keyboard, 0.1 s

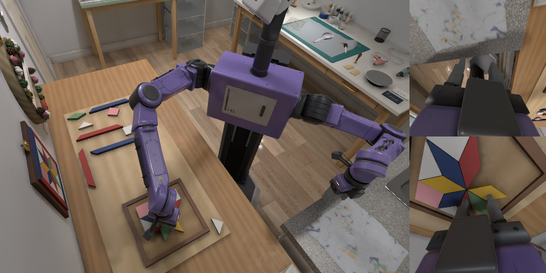R -76 893 312, 1 100 -1, 97 -1 -25, 43. L 508 747 373, 0 100 0, -98 0 -18, 55. Base. Camera 934, 6 77 63, 100 -7 0

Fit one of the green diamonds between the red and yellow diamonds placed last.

R> z5
